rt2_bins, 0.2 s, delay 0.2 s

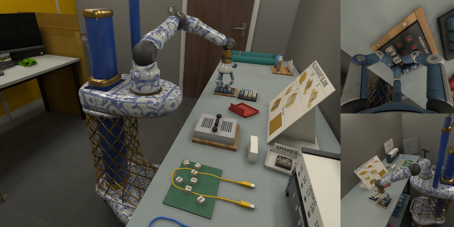R 389 425 34, 0 -1 -100, 42 -91 1, 24, tips 0 -20 133, 17 10 133, -17 10 133. Base. Camera 492 -889 521, -28 83 -48, 94 33 2

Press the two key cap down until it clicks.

0 128 128 128 128 128 128 239 128 129 128 126 127 128 129 126 128 128 128 128
